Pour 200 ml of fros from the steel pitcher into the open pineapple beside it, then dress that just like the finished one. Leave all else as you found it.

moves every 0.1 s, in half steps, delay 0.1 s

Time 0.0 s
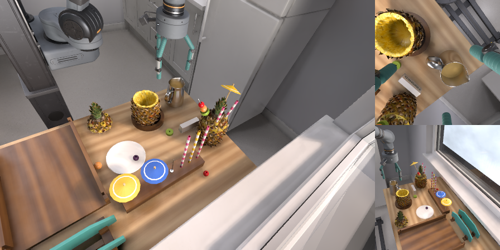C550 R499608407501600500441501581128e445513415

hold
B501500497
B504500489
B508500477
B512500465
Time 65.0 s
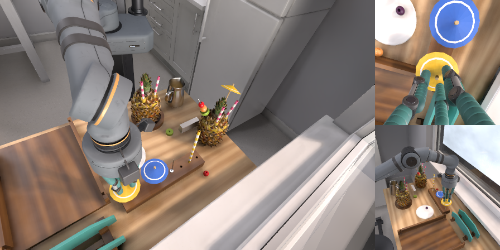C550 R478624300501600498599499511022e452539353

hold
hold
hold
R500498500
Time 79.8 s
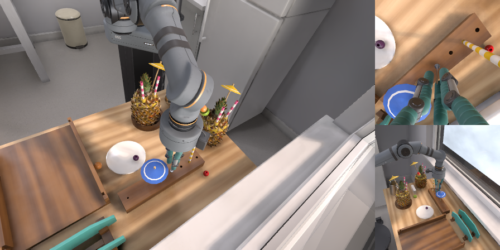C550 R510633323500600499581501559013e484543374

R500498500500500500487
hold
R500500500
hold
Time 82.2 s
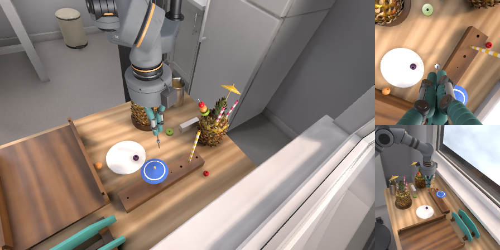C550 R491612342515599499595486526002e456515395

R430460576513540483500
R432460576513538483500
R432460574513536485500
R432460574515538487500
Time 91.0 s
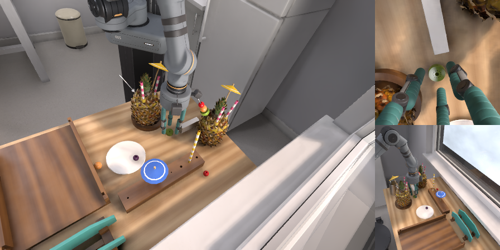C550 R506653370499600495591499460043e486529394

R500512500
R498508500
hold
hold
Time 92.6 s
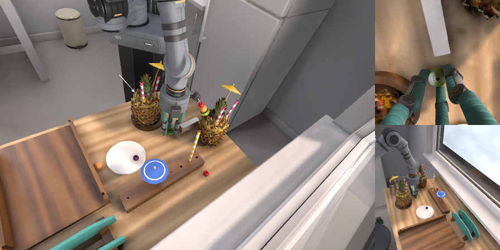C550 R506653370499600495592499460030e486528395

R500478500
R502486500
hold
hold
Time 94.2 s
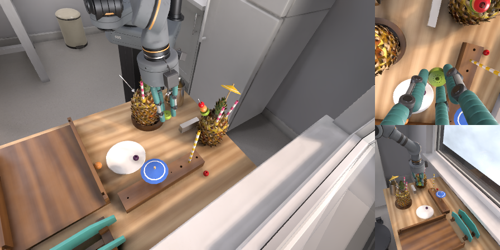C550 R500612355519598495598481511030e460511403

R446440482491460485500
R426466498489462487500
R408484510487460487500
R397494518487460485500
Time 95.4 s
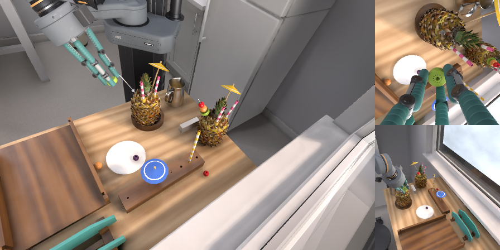C550 R457597371553585495546477586030e420504425

R501500536496488496500
R501500516500494498500
hold
R500502500
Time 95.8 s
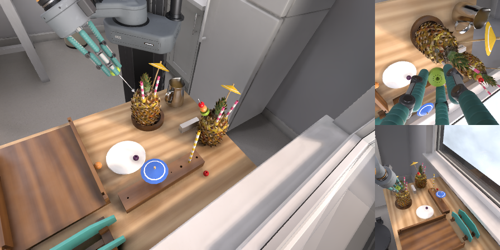C550 R456597380556582496535480592030e418503432

hold
hold
hold
R500502502
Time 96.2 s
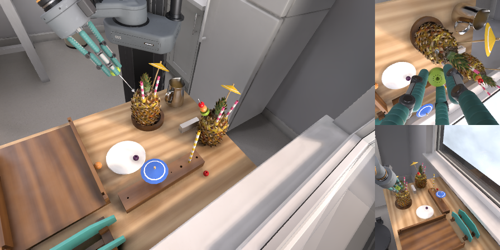C550 R456597380556582496535480592030e418503432

R498504506
R497506512
R495508516
R497510516
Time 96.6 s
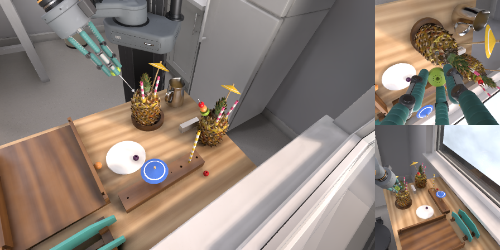C550 R456598382556583496535480591030e417503432

R499510514500498498500
R503512508
R506514503502500500500
R510514499
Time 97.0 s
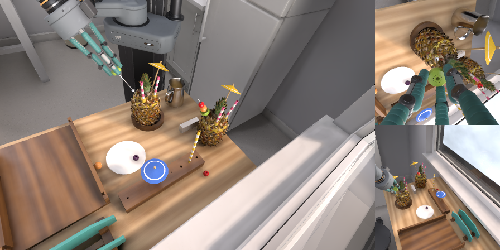C550 R456600384557582497534480592030e417503433

R514516497
R516524501
R518530503
R522534502
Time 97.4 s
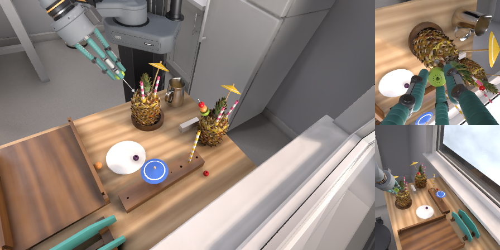C550 R459605384557582497534479591030e418504429

R524538500
R524538500
R522536500
R516526501
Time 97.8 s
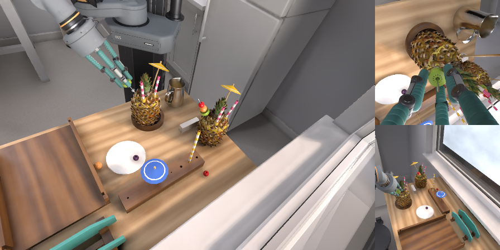C550 R465613384557582497534479592030e421507422

R510516501
R504508500
hold
hold
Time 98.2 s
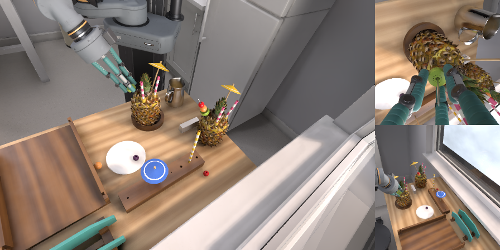C550 R467616384557582497534479592030e422508420

R500498500
R500498500500500500509
hold
R500500500
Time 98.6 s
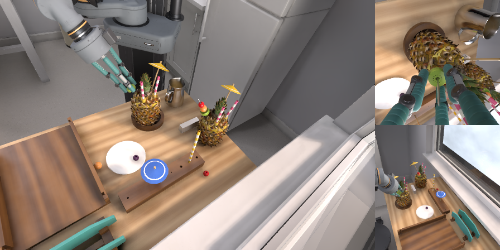C550 R467616384557582497534479592034e422508421

hold
hold
hold
R496492500
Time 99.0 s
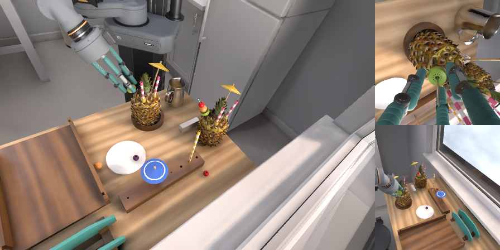C550 R467616384557582497534479592039e422508421

R488480501
R476464500
R466448499
R460436497
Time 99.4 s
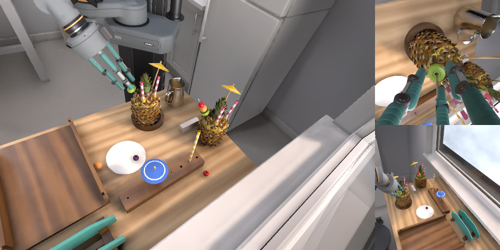C550 R463610385557582497535479592039e419505427

R458434499
R462440499
R468452499
R480470500
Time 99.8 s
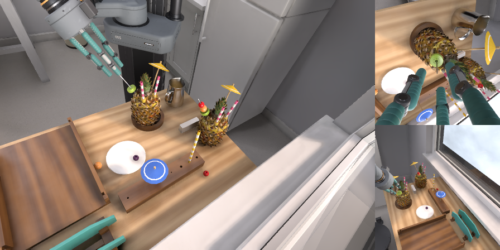C550 R454597384557582497535480592039e416502435

R490484499
hold
hold
R500500500
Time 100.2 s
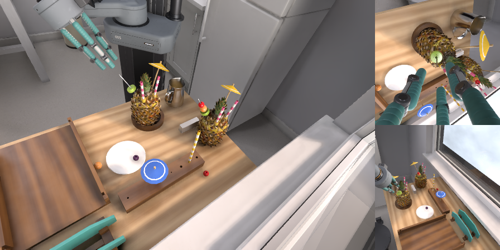C550 R452594384557582497535479591039e416502436

hold
hold
B503498505
B508493514
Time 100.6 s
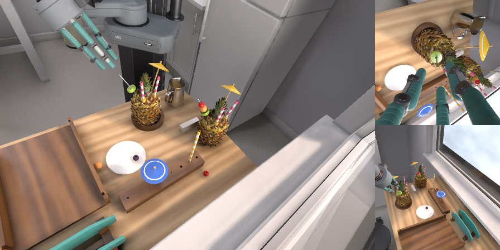C550 R452594384557582497534479592039e416502435

B513487525
B518481534
B522476543
B526470551
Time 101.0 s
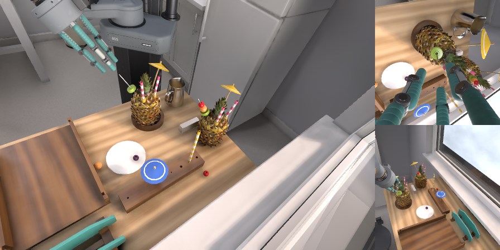C550 R454594379557582502527479594039e413502426

B529465559
B531459566
B531453571
B531448575
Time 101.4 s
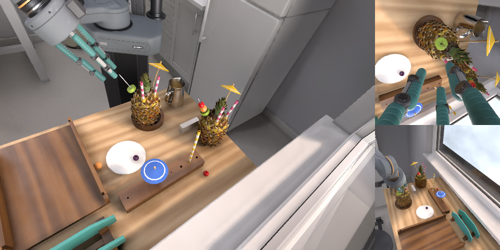C550 R456594369555582513509479597039e406502407

B530444577
B527441580
B523439580
B519439580
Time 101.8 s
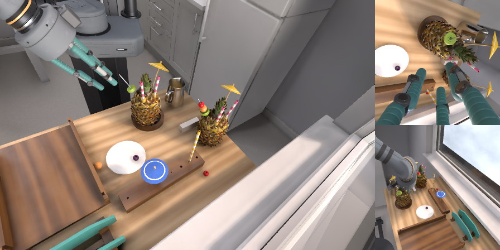C550 R456594362552582524489479597039e401502391

B515440577
B511442574
B507445569
B504450564
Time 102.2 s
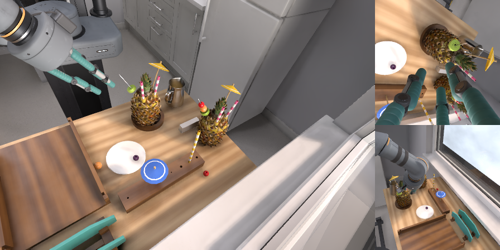C550 R455594359545582535466479592039e394502374

B501457556
B499463549
B498470540
B497478531
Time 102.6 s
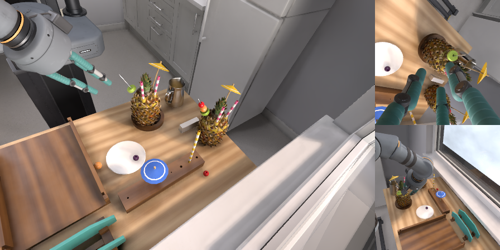C550 R452594360537582543449479584039e389502363

B498485521
B499492511
hold
hold
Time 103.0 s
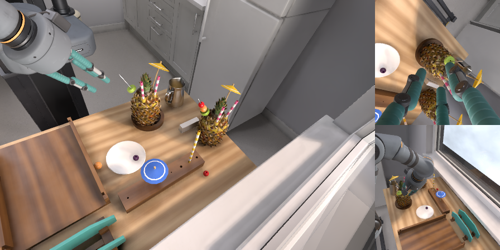C550 R450594361535582545445479581039e388502361

R500504498500506504500 B500500500
R499510492501514510500
R499518486503524516500
R498526480504534524500
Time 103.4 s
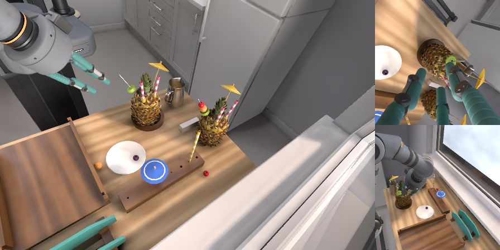C550 R450595360534584543452476584039e389502361

R498532476504542530500
R496536472505550532500
R496538470505554532500
R496538470503552532500
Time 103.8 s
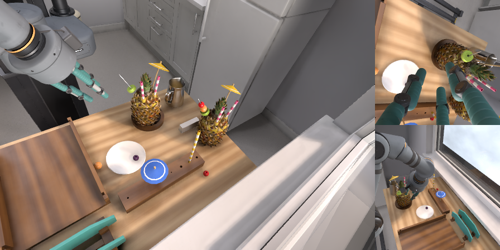C550 R450602354529589536489465593039e394503359

R498538470500554530500
R498538470500556530500
R496538470500558528500
R496538470498558526500
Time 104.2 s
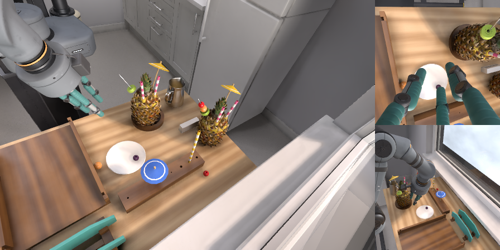C550 R449611348521594528535466587039e401504356

R496536472496558524500
R496536472496558524500
R496538470494558523500
R498538470492560521500
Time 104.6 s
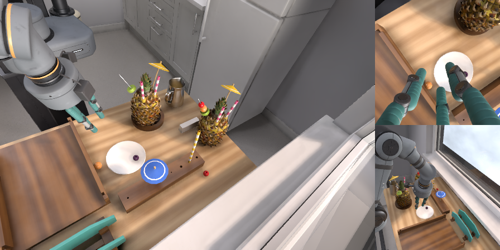C550 R448619341513597519574478564039e408506354

R496536470492562521500
R496536470492562519500
R498536470489560517500
R496536472487560515500
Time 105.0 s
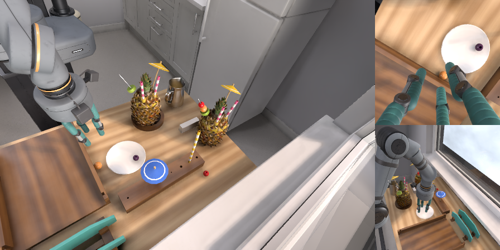C550 R447627335505599509597493525039e417508352

R496536472487560513500
R498536472487560511500
R498532474487554511500
R498528478487546509500
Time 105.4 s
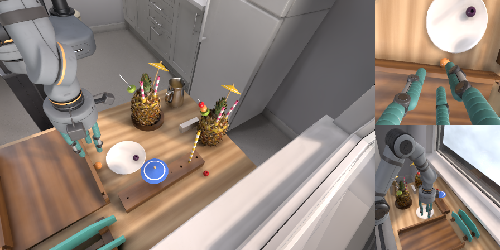C550 R447635329498600500598502481039e426512349

R499518484490532505500
R497510490492520503500
R498504494496510502500
hold
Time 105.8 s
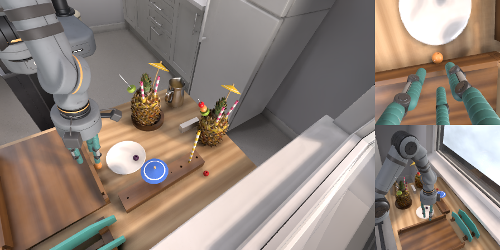C550 R446639325494600495592504461039e429514348

hold
hold
R500504500
R500510500
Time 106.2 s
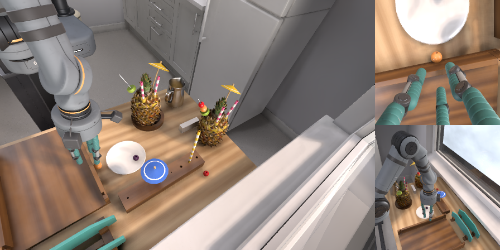C550 R446639325493600495591504460039e430514348

R500516498500502500500
R500524498
R500530498500500498500
R502534498
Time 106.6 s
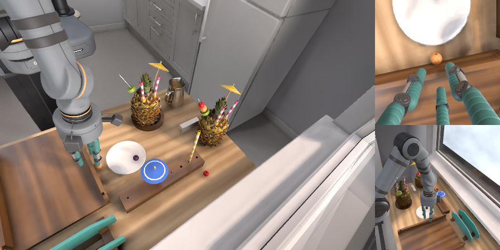C550 R446643325493600495591504459039e432518346

R500536500
R500534500
R500530500
R500524500
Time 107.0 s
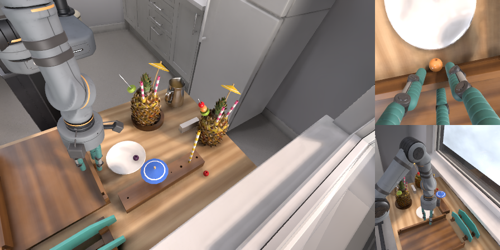C550 R446650325494600495591504459039e435522343

R500514500
R500506500
R500502500
hold
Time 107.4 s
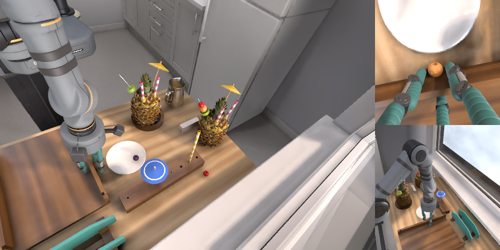C550 R446654325494600495591504459039e437524341

hold
R500502498
R500502498500500500489
hold
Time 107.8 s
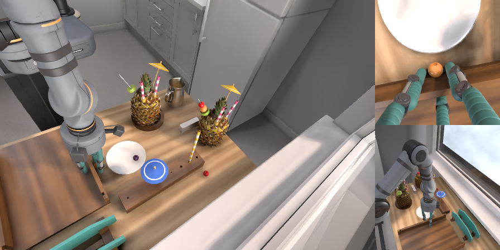C550 R446654325494600495591504459039e437524341

hold
R500502500
hold
R500498502
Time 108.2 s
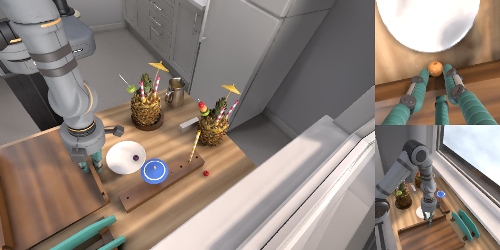C550 R446654324494600495591504459028e437524341

R500490502
R500478500
R498470500
R500464500
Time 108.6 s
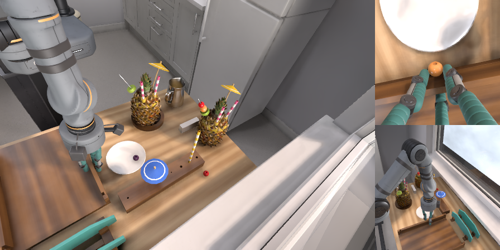C550 R446651325494600495591503459028e435521343

R500462500
R500462500
R500466500
R502476500
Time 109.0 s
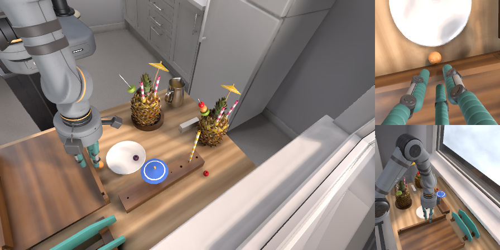C550 R446642325494600495591503459028e430516347

R502486500
hold
hold
hold
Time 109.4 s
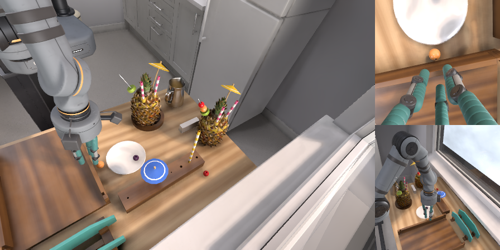C550 R446640325494600495591504459028e430515348

R502500500502490502478
R504502500502474506500
R508504497505454510500
R512504497505438512500
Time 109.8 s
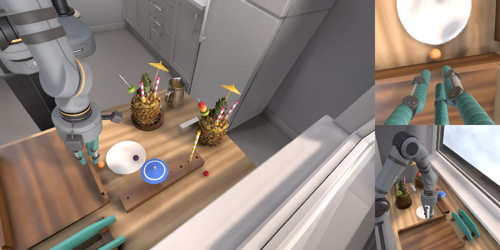C550 R447640325491600495596507472016e432516347

R514504497507430513500
R514506497507426515500
R514506495507424515500
R516506495505424516500
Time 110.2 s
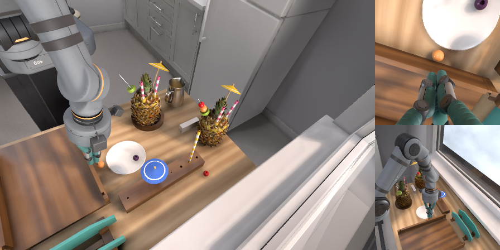C550 R450641324484598494595517525003e438519348

R516504495505426514500
R514504497507428513500
R514508497507428513500
R512512495505434514500
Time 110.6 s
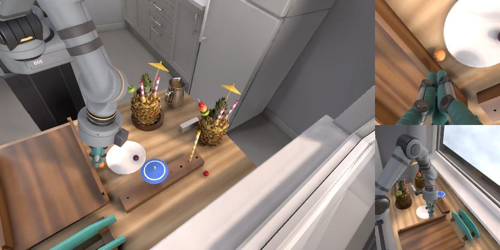C550 R453642323478597488565524572003e443522350

R510522495503452510500
R506534500502472506500
R504542500502488502500
R500544500500496500500
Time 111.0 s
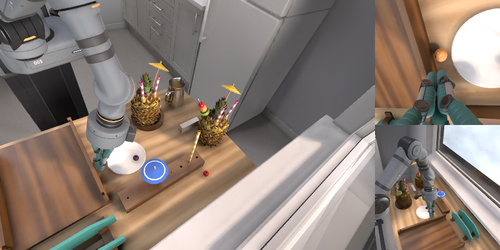C550 R455648322476596483538525589003e449527350

R498536500
R498526504500502500500
R495514506
R493506511500504498500
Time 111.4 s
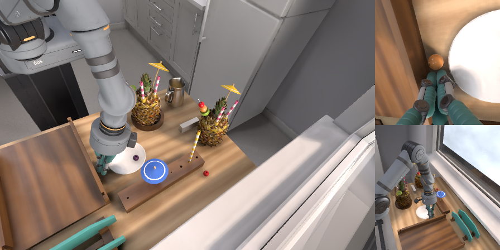C550 R455655323476595483538525589002e451531348

R489502515500506498500
R487500517500506500500
R490500519502506498500
R490500521502508498500
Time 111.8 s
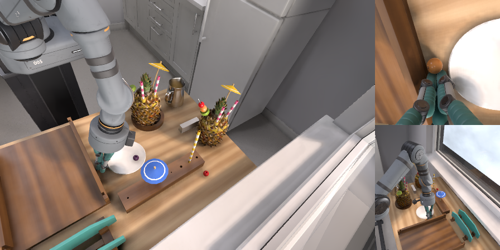C550 R452656326476596484541525588003e450530349

R490500521502510496500
R490500521504510496500
R490500521504510496500
R490500521504508496500
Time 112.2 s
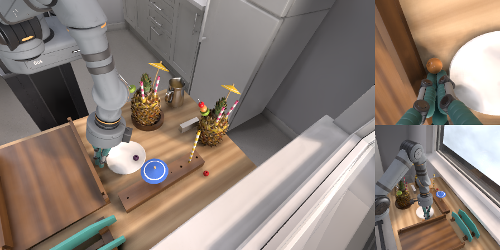C550 R450656331478597487548522585003e449529350

R492500523504506496500
R492500523504506496500
R490500523503506494500
R490500521503504494500
